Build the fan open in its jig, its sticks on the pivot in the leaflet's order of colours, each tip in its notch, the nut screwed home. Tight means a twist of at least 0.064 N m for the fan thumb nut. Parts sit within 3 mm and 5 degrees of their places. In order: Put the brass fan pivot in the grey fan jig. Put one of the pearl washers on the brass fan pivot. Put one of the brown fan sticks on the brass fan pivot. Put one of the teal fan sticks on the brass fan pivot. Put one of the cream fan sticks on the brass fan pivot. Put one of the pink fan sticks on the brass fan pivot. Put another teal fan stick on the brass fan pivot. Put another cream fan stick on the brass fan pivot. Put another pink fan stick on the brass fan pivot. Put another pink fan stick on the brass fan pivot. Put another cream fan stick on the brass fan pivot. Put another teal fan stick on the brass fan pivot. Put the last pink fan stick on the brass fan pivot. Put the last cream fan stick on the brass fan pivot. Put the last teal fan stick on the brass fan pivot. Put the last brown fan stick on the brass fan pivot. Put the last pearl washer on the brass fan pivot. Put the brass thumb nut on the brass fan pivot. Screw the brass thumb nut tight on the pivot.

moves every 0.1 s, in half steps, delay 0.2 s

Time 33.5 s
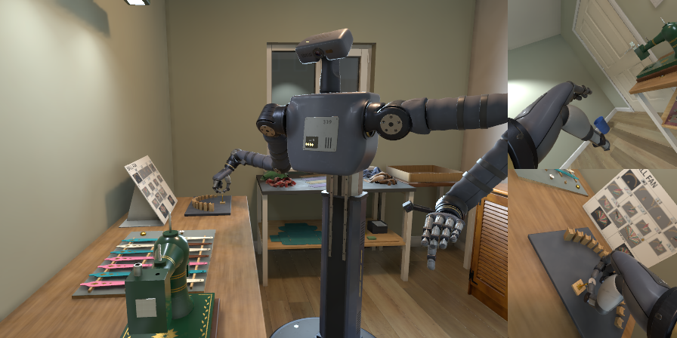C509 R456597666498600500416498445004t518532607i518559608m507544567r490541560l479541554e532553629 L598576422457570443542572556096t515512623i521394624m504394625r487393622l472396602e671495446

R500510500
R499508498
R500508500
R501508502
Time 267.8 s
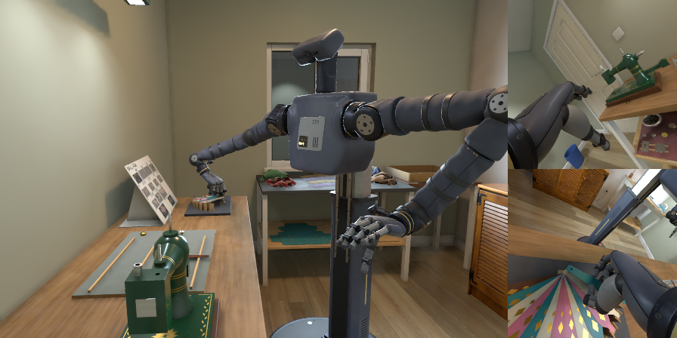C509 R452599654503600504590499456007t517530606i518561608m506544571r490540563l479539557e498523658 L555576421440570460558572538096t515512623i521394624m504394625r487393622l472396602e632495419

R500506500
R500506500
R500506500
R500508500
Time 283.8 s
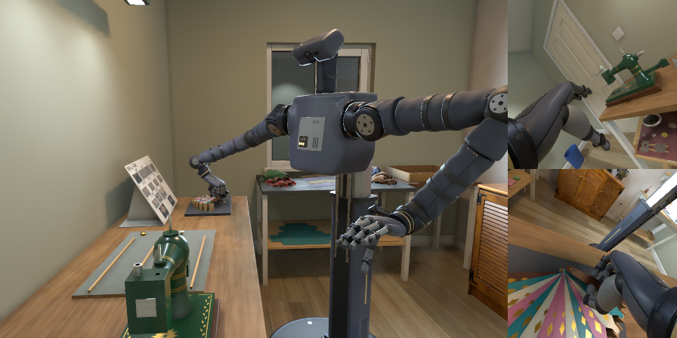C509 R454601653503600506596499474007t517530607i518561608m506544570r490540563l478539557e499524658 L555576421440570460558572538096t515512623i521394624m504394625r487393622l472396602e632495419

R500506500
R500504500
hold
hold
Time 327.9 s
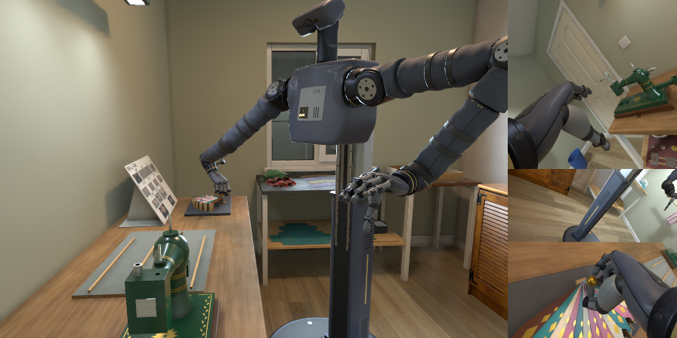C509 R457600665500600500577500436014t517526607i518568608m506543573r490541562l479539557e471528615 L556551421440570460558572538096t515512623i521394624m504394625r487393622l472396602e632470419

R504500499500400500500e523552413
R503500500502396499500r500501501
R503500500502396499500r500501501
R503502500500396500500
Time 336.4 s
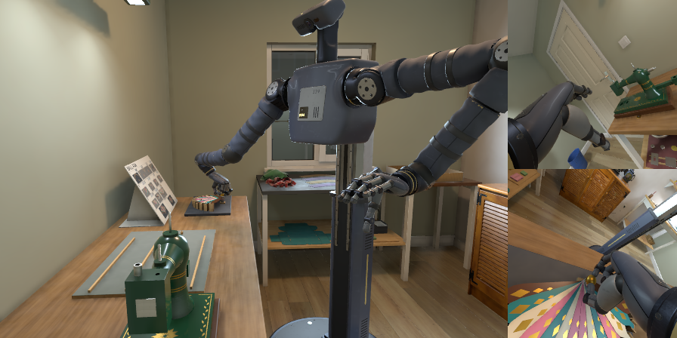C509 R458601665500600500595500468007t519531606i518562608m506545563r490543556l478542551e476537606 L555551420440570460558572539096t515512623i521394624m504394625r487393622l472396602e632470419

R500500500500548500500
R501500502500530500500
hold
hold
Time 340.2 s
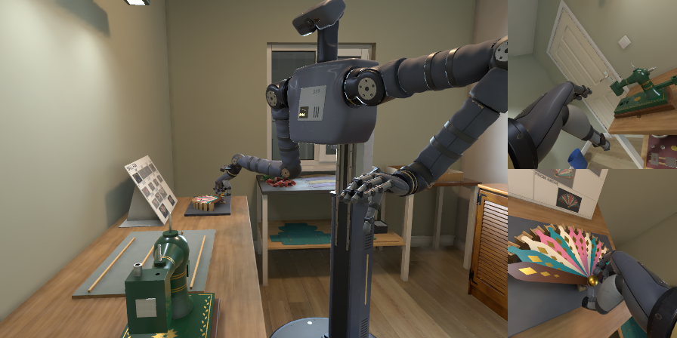C509 R458601666501600501419501559015t518525607i517568608m506544574r490540566l479539559e543554608 L556551420440570460558572538096t515512623i521394624m504394625r487393622l472396602e632470419

R498496504497394503500e468446595
R497496503498392501500
R496496501498392501500
R496496501497394500500
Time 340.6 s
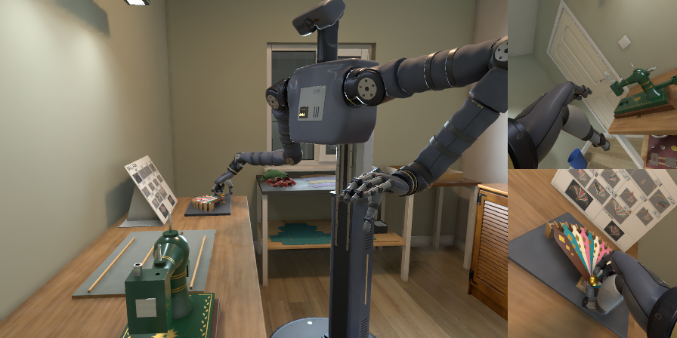C509 R458601666501600501404501473015t518525607i517568608m506544574r490540566l479539559e544542632 L556551421440570460558572538096t515512623i521394624m504394625r487393622l472396602e632470419

R497496500497394500500
R497496500497392500500
R498496501499392498500
R498494501499400498500
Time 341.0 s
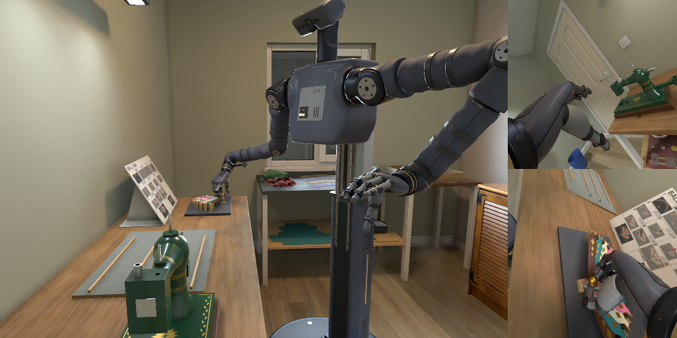C509 R457601666500600501453501412015t518525607i517568608m506544574r490540566l479539559e526532645 L556551421440570460558572538096t515512623i521394624m504394625r487393622l472396602e632470419

R498494501499414498500
R500494503499430498500
R500494503500450497500
R501496502502470499500
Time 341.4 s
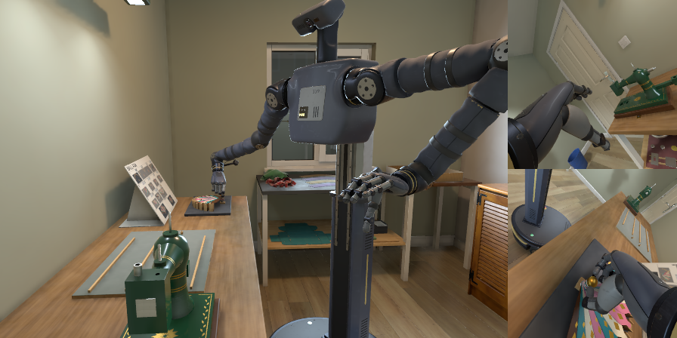C509 R457601665500600500525500403015t518525607i517568608m506544574r490540566l479539559e506524647 L555551421440570460558572538096t515512623i521394624m504394625r487393622l472396602e632470419

R500498500500488500500
hold
hold
R500500500500500500500
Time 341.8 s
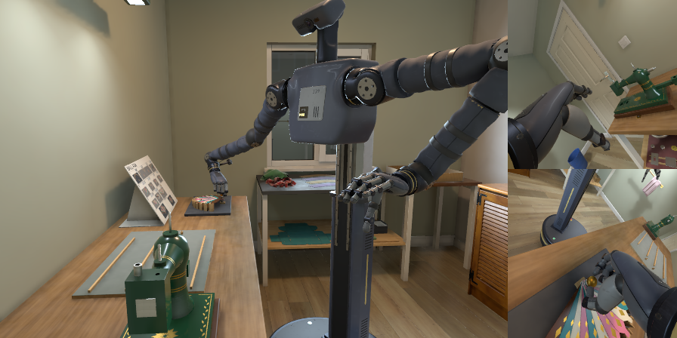C509 R457601665500600500549500413015t518525607i517568608m506544574r490540566l479539559e501522647 L555551421440570460558572538096t515512623i521394624m504394625r487393622l472396602e632470419

Rt500504500i501497500
Rt500505500i501495500
hold
Rt500502500i500495500
Rt499497500i500495500
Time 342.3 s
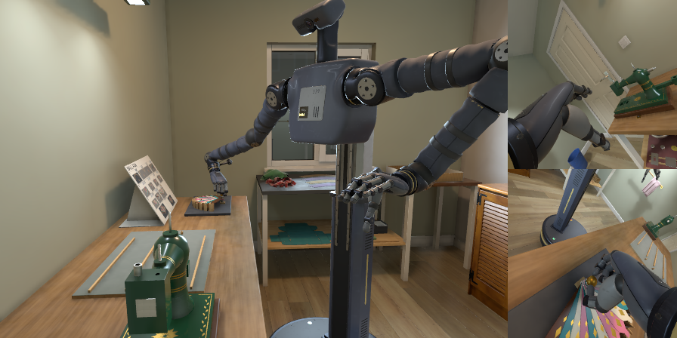C509 R457601665500600500549500413010t518529607i518564608m506544574r490540566l479539559e501522646 L555551421440570460558572538096t515512623i521394624m504394625r487393622l472396602e632470419

Rt500503497i501495497m500500499r500501499l500500499
Rt501512494i502490494m500500497r500500497l500500497
Rt502519491i503486491l501500497
Ri503485491m500500497r500500497
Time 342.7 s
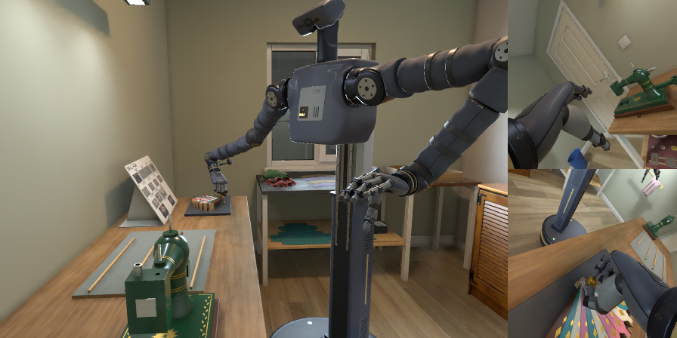C509 R457601665500600500549500413009t517529606i518561607m507544574r490540565l478539559e501522646 L556551421440570460558572538096t515512623i521394624m504394625r487393622l472396602e632470419

R500498500500502500500t502518492i504482490m500500497r500500497l501501498
R500498500500504500500t501518491m500500497r500500497l501500498
R500500500500512500500t501517492i504483490m500500497r500500497l500500498
R500500500500524500500t500512494i503487493m500500497r500500497l500500498
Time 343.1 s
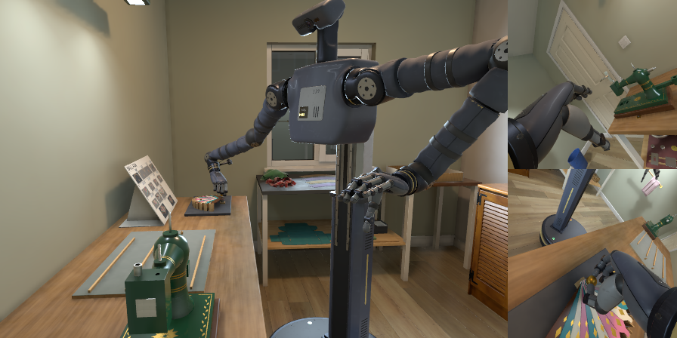C509 R457601665500600500548500412007t519530606i518562608m507544569r490540561l479540556e501522647 L555551421440570460558572538096t515512623i521394624m504394625r487393622l472396602e632470419

R501500502500542500500t499508496i502491495m500500497l500500498
R500500500500562500500m500500497r500501498l500501498
R501502502500580500500t499509496i501490494m500500497l500501498
R501502502501594502500t500510495i502488493m500501498r499501499
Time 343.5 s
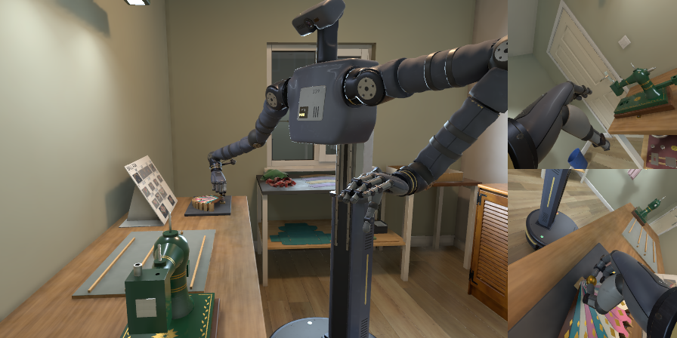C509 R457601665500600500525500403007t518531607i518562608m507544566r491540558l479540553e504523647 L555551421440570460558572538096t515512623i521394624m504394625r487393622l472396602e632470419

R501500502501600502500t501512494i503486492r499501499l500501499
R501500502500602500500t501514493i503484491m500501499
R500502503500602500500t501516492i504483490r500501499
R503502503501602502500t501518490i503481488r500502499
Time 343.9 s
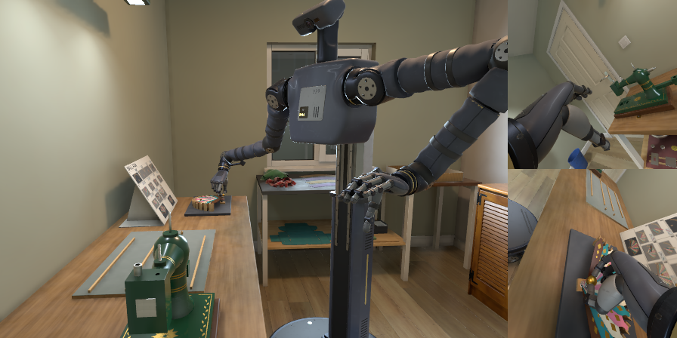C509 R457601666500600500457500410007t518531607i518562608m507545563r490541557l478541551e521530646 L556551421440570460558572538096t515512623i521394624m504394625r487393622l472396602e632470419

R504502502501602502500
R503502500500600500500
R503502500500600500500e552544425
R503502500503602500500
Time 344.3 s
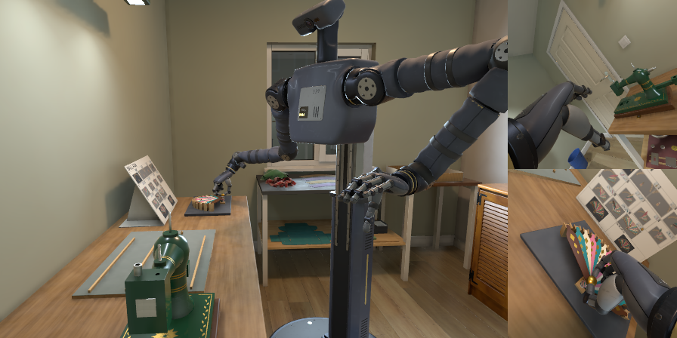C509 R457601666500600500406500465008t518531607i518562608m507545563r490543556l478541551e541539636 L556551421440570460558572539096t515512623i521394624m504394625r487393622l472396602e632470419

R503502497503602500500e503558395
R502500496502602499500
R502500496502602499500
R500502497502602499500
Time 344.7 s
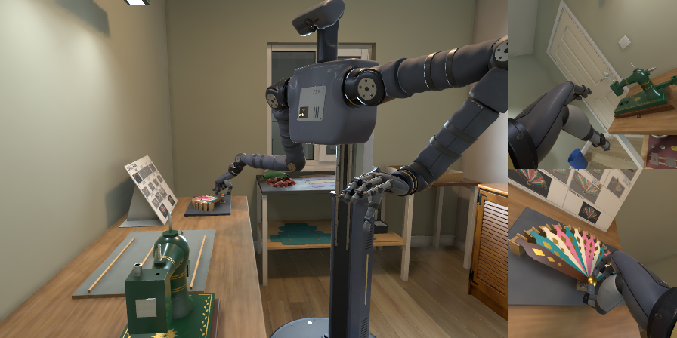C509 R458601667500600500408500539007t519531607i518562608m507545563r490543556l478541551e547549618 L556551421440570460558572539096t515512623i521394624m504394625r487393622l472396602e632470419

R500502497502602499500
R499502496500602497500
R499502496500602497500
R499502496500602497500
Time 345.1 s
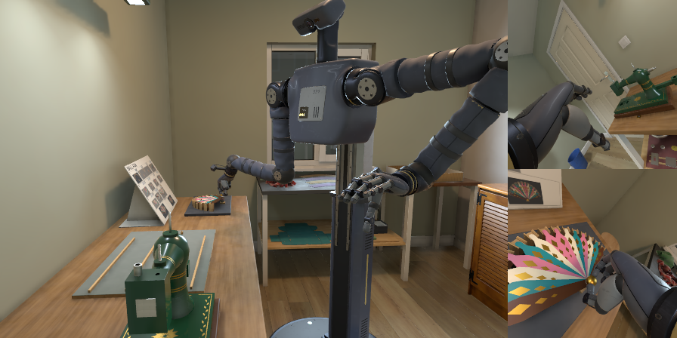C509 R458601667499600499460500592007t519531607i518562608m507545563r490543556l478541551e532558594 L556551420440570460558572539096t515512623i521394624m504394625r487393622l472396602e632470419

R499500496500602497500
R496500495500600497500
R496500495500600497500
R497500497499602496500t499517491
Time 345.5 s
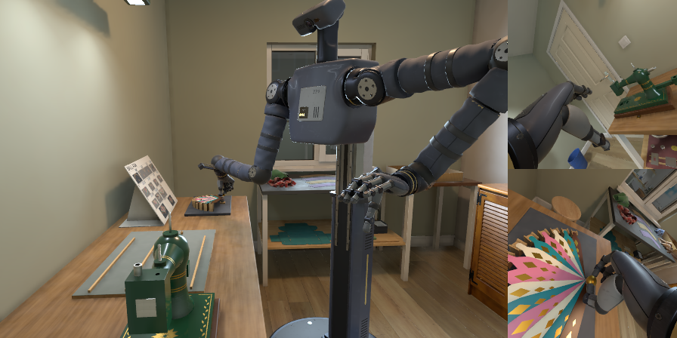C509 R458601666498600500535501594007t519531606i518562608m507545563r490543556l478541551e506556581 L556551420440570460558572539096t515512623i521394624m504394625r487393622l472396602e632470419

R496500498499602496500
R496500498499602498500
R496500498499602498500
R497500500499600498500
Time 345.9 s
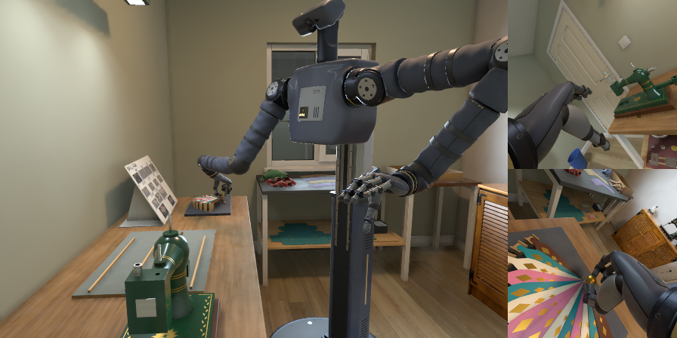C509 R458601666500600500590500544007t518531606i518562608m507545563r490543556l478541551e484546586 L555551420440570460558572539096t515512623i521394624m504394625r487393622l472396602e632470419

R497500500500592500500t501516492i504482488
R499500498500584500500t501512494i503484490
R499500498500570500500t503514493i504483489
R499502498500558500500t503516492i501482488
